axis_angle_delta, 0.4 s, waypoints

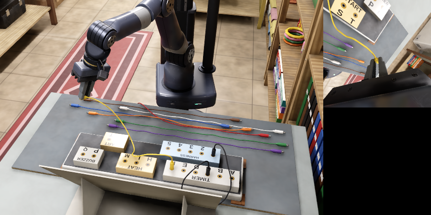R 535 -345 300, 7 -34 -94, 64 -71 31, 11. Base. Camera 1468 -109 1022, -77 2 -64, 2 100 1

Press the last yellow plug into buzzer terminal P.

position: 5.9 1.6 0.9; rotation: 0.43 -0.69 -0.58 26.4; gripper: 0.0
base: 0.0 0.0 0.0
